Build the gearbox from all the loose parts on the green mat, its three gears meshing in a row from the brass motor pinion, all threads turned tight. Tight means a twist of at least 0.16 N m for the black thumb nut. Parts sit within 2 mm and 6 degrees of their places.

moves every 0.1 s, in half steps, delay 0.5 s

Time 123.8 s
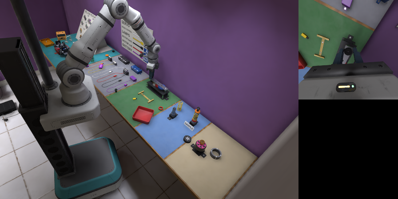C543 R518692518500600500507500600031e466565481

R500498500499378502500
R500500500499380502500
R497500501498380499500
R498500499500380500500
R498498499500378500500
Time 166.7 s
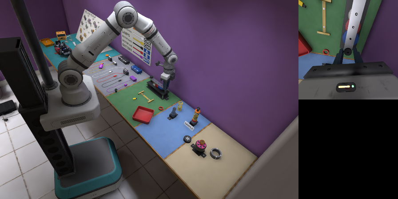C543 R542692489500600500537500593031e479569466

R500500500500378500500
R500498500500378500500
R500498500500380500500
R498498499500380500500
R498500499500380500500
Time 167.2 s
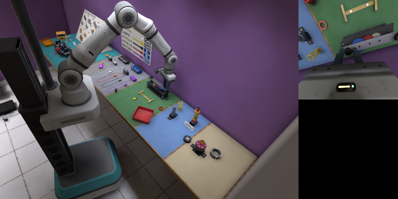C543 R542692489500600501438499579031e479569466

R500500500500378500500
R500500500500378500500
R500500500500394500488
R500500500500472500500
R500500500501558498500
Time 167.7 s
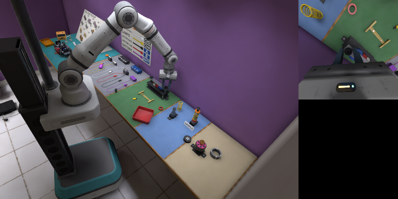C543 R542692489500600501401500486031e479569466

R500498500501610498500
R500498500500620500500
R500498500500622500500
R500498500500622500500
R500498500500622500500
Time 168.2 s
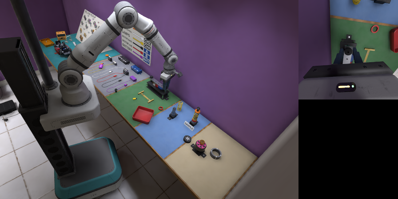C543 R542692489499600500430500428024e479569466

R500498500500620500500
R500498500500620500500
R500498500500622500500
R500498500500622500500
R499498502500622500500
